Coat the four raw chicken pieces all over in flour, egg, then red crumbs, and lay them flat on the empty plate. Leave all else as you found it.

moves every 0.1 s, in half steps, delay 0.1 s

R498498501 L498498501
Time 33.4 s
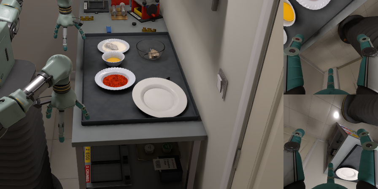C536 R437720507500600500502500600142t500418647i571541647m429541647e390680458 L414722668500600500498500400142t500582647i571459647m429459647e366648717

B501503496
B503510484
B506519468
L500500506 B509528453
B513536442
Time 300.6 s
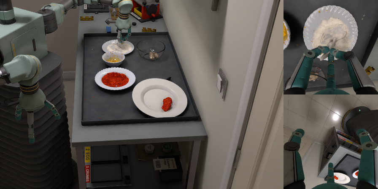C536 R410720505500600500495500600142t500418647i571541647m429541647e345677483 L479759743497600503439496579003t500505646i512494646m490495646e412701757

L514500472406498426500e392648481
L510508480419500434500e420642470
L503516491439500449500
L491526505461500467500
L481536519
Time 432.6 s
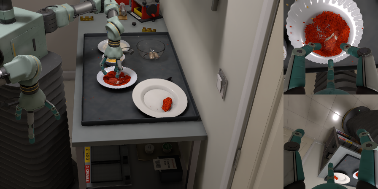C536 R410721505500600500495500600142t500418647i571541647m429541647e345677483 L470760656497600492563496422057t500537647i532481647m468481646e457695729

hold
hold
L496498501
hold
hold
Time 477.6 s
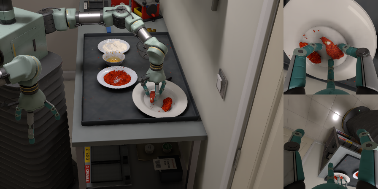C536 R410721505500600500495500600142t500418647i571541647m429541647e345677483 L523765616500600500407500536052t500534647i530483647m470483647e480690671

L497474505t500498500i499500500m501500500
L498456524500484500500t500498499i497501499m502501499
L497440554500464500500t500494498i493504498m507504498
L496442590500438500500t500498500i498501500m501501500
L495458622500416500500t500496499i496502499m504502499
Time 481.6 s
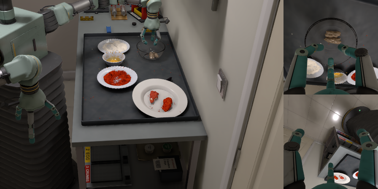C536 R410721505500600500495500600142t500418647i571541647m429541647e345677483 L521752726500600500572500430044t500530647i526485646m474485647e451692735

hold
hold
hold
hold
hold
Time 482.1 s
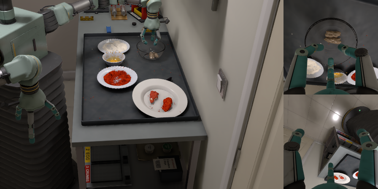C536 R410721505500600500495500600142t500418647i571541647m429541647e345677483 L521752726500600500572500430044t500530647i526485646m474485647e451692735

hold
hold
hold
hold
hold
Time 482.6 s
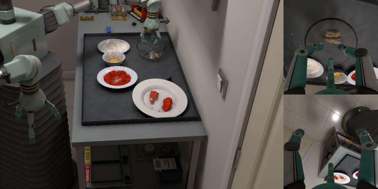C536 R410721505500600500495500600142t500418647i571541647m429541647e345677483 L521752726500600500572500430044t500530647i526485646m474485647e451692735

hold
hold
hold
hold
hold
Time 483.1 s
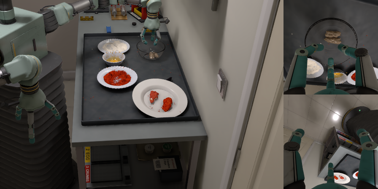C536 R410721505500600500495500600142t500418647i571541647m429541647e345677483 L521752726500600500572500430044t500530647i526485646m474485647e451692735

L496504499500484500500t500499500i499500500m501500500
L495514497498466501500
L492530494499436503500
L489544493497410503500
L487552492497394505500
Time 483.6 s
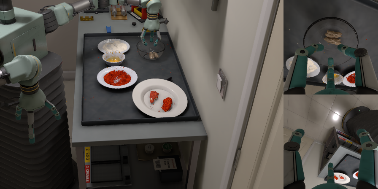C536 R410721505500600500495500600142t500418647i571541647m429541647e345677483 L521754726499600499582500442042t500529647i525485646m475485647e451693735

L487554492495392504500
L489552493497410503500
L490550495499434503500e505510496
L492540496498460501500e507508496
L492528496e506504498
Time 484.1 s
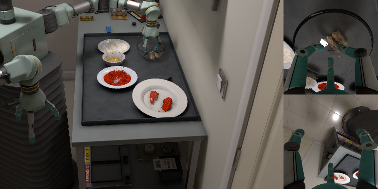C536 R410721505500600500495500600142t500418647i571541647m429541647e345677483 L519765725498600496600502504042t500529647i525485646m475485647e451696736

L489516497
L483506499
L483500499
L485498499
L493504498
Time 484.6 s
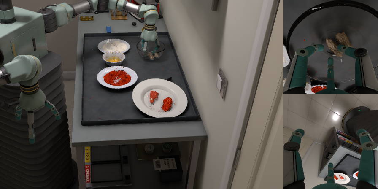C536 R410721505500600500495500600142t500418647i571541647m429541647e345677483 L517769724498600496599502512042t500529647i525485646m475485647e449697737

L502510499t500496500i497502500m504503500
L506510500t500495500i496502500
L506506500t500495500i496502500m505503500
L504502501t500496500i496503500m505503500
L504500501t500496500i496503500m505503500
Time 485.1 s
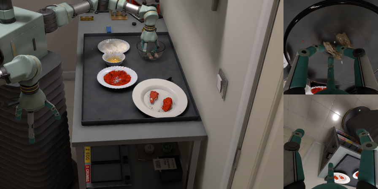C536 R410721505500600500495500600142t500418647i571541647m429541647e345677483 L518771724498600495599502512034t500525646i522487646m479488647e450697736

L504498501t500496500i496503500m505503500
L506498500t500496500i495503499m506503499
Lt500495500i495503499m506504499
Lt500495500i495504499m506504499
Lt500494500i495504500m506504499
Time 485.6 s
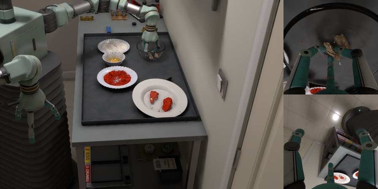C536 R410721505500600500495500600142t500418647i571541647m429541647e345677483 L519771724498600495599502512025t500520647i519488647m483490648e451697735

Lt500499499i494504499m502502498
Lt500496498i495504497m506504497
Lt500494497i493505496m509506496
Lt500493498
hold
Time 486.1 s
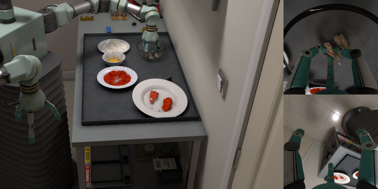C536 R410721505500600500495500600142t500418647i571541647m429541647e345677483 L519771725498600495599502512021t500518647i517490647m485491647e451697735

hold
hold
L497496499
L497484499
L497464499
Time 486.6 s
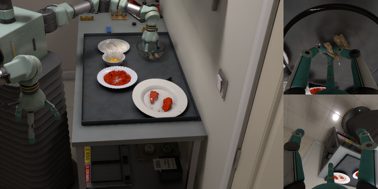C536 R410721505500600500495500600142t500418647i571541647m429541647e345677483 L519771724498600495599502512019t500517647i517490647m487491647e451697735

L497432499
L496406501
L484400508
L465412516502502499500
L435440532
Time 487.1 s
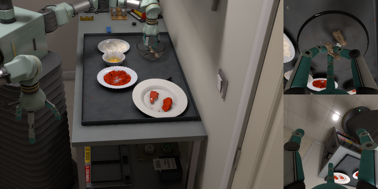C536 R411721505500600500495500600142t500418647i571541647m429541647e345677483 L519759725499600495599502512017t500517647i516490647m488492647e450694737

L408466548504502501500
L387486559504502499500e399536563
L376494565504504499500e388548563
L372502566e382558557
L372512566502504499500e383552548
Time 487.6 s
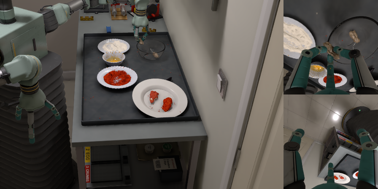C536 R410721505500600500495500600142t500418647i571541647m429541647e345677483 L502752734499600498599501511017t500517647i516490646m488492647e433698748

L379534562e386546538
L390554556504502499500e394542529
L419570542e417542517
L448576526502502499500e448538507
L474570511e475532500
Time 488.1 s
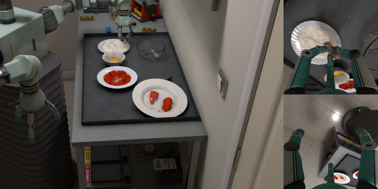C536 R410721505500600500495500600142t500418647i571541647m429541647e346677483 L480759747500600500600500509016t500517647i515490646m489492647e410709756

L491560503
L503538501
L506518500
L502502499
L493500498
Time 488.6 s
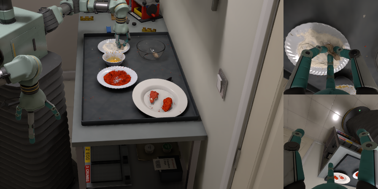C536 R411721505500600500495500600142t500418647i571541647m429541647e346677483 L477770748500600500600500508016t500517647i515490646m489492647e407713756

L478502499
L466502499
L463502498
L468500498m504504498
L477500499t500500499i499501499m499501499
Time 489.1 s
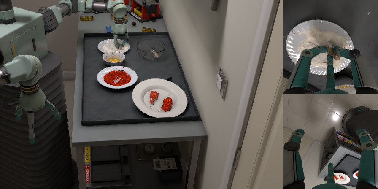C536 R411721505500600500495500600142t500418647i571541647m429541647e346677483 L474771748501600500600499508016t500517647i515491646m489492647e404714757

Lt500507500i505498500m492497500
Lt500511500i509495500m487494500
Lt500510500i509495500m487494500
Lt500508500m492496500
Lt500503500i503499500
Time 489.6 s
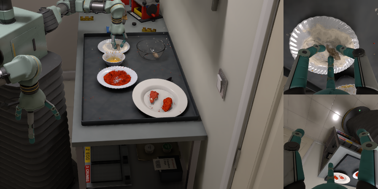C536 R410721505500600500495500600142t500418647i571541647m429541647e346677483 L472771748500600500600500508036t500527647i522487646m478487647e401714757

L497496499t500500499
Lt500499500
hold
hold
hold
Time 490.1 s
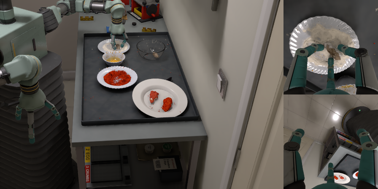C536 R410721505500600500495500600142t500418647i571541647m429541647e346677483 L472771748500600500600500508042t500529647i525486646m475486646e402714757

L497488499
L496476495
L495454485e503490501
L492436475e505482503
L490436470e507482502
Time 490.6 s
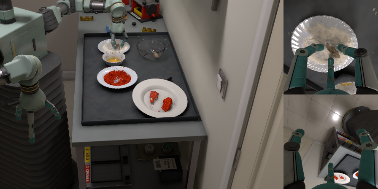C536 R410721505500600500495500600142t500418647i571541647m429541647e346677483 L471768747500600500600500508042t500529647i525486646m475486646e401713757

L490448472e507484502
L492466482
L495482491
hold
hold
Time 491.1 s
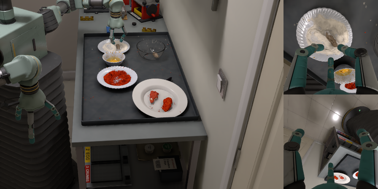C536 R410721505500600500495500600142t500418647i571541647m429541647e346677483 L470759743500600500600500508042t500529647i525486646m475486646e402710758

hold
hold
hold
hold
hold
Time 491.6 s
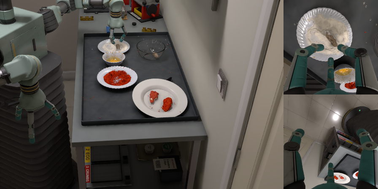C536 R410721505500600500495500600142t500418647i571541647m429541647e346677483 L470759743500600500600500508042t500529647i525486646m475486646e402710758

hold
hold
hold
hold
hold
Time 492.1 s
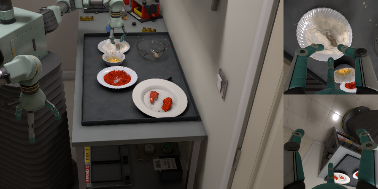C536 R410721505500600500495500600142t500418647i571541647m429541647e346677483 L470759743500600500600500508042t500529647i525486646m475486646e402710758

L498498501496510495500
L497500503491524486500
L498502507480546473500
L497506511470566461500e439550495
L499508515463580453500e438558491
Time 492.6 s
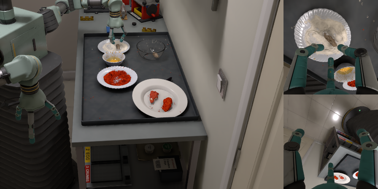C536 R411721505500600500495500600142t500418647i571541647m429541647e346677483 L470760743506600495600494497042t500529647i525486646m475486646e398712758

L500510519462586449500e447556488
L500510519461590446500e467542490
L502510518461590446500e491528492
L504510518461590446500e516512497
L506510517461588448500e544496500
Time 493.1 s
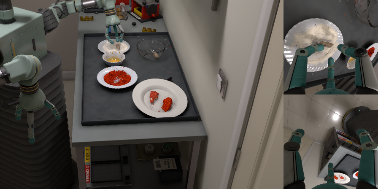C536 R410721505500600500495500600142t500418647i571541647m429541647e346677483 L471762745524588460575457451042t500529647i525486646m475486646e389722756

L506510517464584449500e568482502
L505512515465578453500e589472500
L504516513472562461500
L501524510482542472500
L500526506492524482500
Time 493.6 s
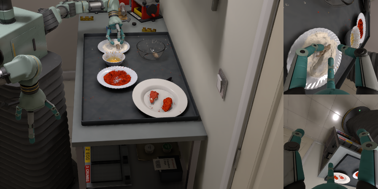C536 R411720505500600500495500600142t500418647i571541647m429541647e346677483 L473764747517566427523425438042t500529647i525486646m475486646e402719756

L497526503497510491500t500497500i498501500m502501500
L496518499t500495500i496502500m504502500
L496512499t500495500m504502500
L497506499t500495500i496502500m504502500
L498504501t500495500i496502500m504502500
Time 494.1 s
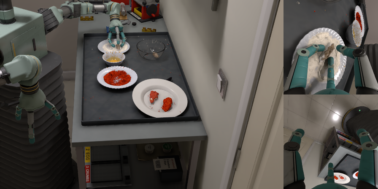C536 R410721505500600500495500600142t500418647i571541647m429541647e346677483 L473769748514561422511421440035t500525647i523487646m478487646e407719755

L498502501t500495500i496502500m504502500
L497502499t500495500i496502500m504502500
Lt500495500i496502500m504502500
Lt500495500i496502500m504502500
Lt500495500i495502500m505502500
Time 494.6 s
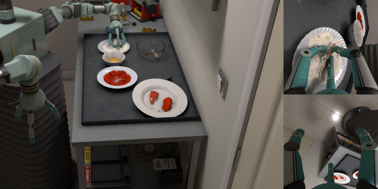C536 R411721505500600500495500600142t500418647i571541647m429541647e346677483 L473770748514561422511421439022t500517647i518490647m482490647e408719755

Lt500495500i495502500m505503500
Lt500495500i494502500m506503500
Lt500494500i493503499m507503499
Lt500494500i493503499m508503499
Lt500493499i492504498m504501498
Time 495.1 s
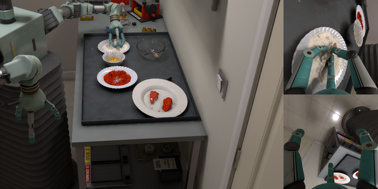C536 R410721505500600500495500600142t500418647i571541647m429541647e346677483 L473770748514561422511421439014t500511648i515492648m485492648e408719755

Lt500496498i494502498m506502498
Lt500493497i492503496m509504496
hold
hold
hold
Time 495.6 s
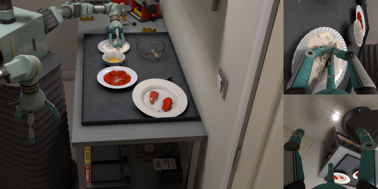C536 R410721505500600500495500600142t500418647i571541647m429541647e346677483 L473770748514561422511421439010t500509648i514494648m487493648e408719755

L497488499
L497474499503500501500
L493450498510494509500
L489434497523488520500e460470513
L482434496542476537500e450464515
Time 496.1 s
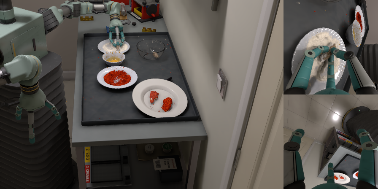C536 R411721506500600500495500600142t500418647i571541647m429541647e346677483 L473768748514563423512422438009t500508648i514494648m487493648e406718755

L477448495561466551500e458456514
L475466494573456562500e479450511
L475478494581452566500e507440508
L474486492582450568500e535436503
L476492491582452569500e568430496
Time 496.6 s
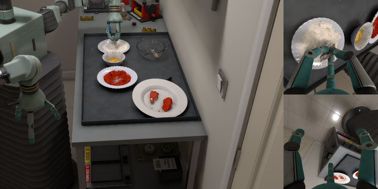C536 R410721505500600500495500600142t500418647i571541647m429541647e346677483 L468759748501590456549461422009t500508648i514494648m487493648e399709758

L474494492582452569500e591434488
L475496494584452569500e613446479
L475498494584452569500
L477500495582454568500
L485506492568460557500
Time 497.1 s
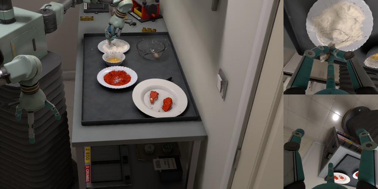C536 R411721505500600500495500600142t500418647i571541647m429541647e346677483 L462759748461592505574535442009t500508648i514494648m488493648e416697756

L495516491553470544500
L509530489531480523500
L521540487515490508500
L529542486499498485500
L533540487489500468500
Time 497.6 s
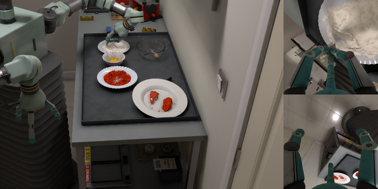C536 R411721505500600500495500600142t500418647i571541647m429541647e345677483 L462762747435572523568569475008t500508648i514494648m488493648e434697748

L535532486485500456500
L533526485483500457500
L529516486487500468500
L523508488t500497498m506503497
L518494492t500502499i497500498m503501498
